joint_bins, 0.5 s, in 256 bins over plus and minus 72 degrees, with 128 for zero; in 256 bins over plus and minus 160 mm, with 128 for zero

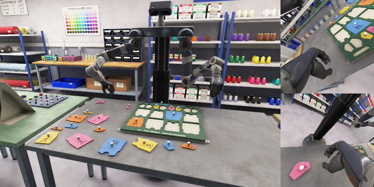R joints 61 70 -94 67 100 -104 -131, 393 -346 76, -1 0 -100, -76 65 1, 22, tips 15 28 124, 24 65 125, 6 66 125, -10 40 66, -22 39 60. L joints 90 12 -37 115 36 -97 -38, 342 419 119, 0 0 -100, -100 0 0, 21, tips 15 -28 125, 23 -65 125, 6 -65 125, -10 -41 66, -21 -39 60. Torso joints 666. Base. Camera 1535 224 513, -91 -25 -33, -26 97 -1

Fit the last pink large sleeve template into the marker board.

127 129 126 102 124 126 102 59 128 128 128 128 128 128 128 128 128 128 128 128 128 128 128 128 128 128 128 128 128 128 56 128 128 128 128 128 128 128 128 128 128 128 128 128 128 128 127 128 128 128
